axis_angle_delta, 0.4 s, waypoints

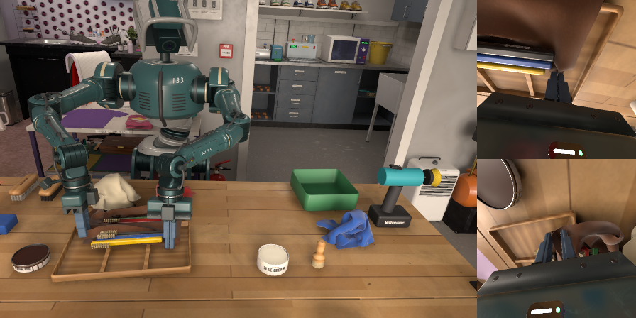R 621 -131 31, 16 6 -98, -98 -10 -17, 18. L 659 103 25, 29 0 -96, 1 100 0, 1. Base. Camera 1351 229 604, -90 5 -43, 3 100 6

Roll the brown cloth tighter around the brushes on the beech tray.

right position: -0.1 0.0 0.4; rotation: -0.02 0.63 -0.78 0.3; gripper: 3.2
left position: 0.0 0.0 0.0; gripper: 0.0
base: 0.0 0.0 0.0
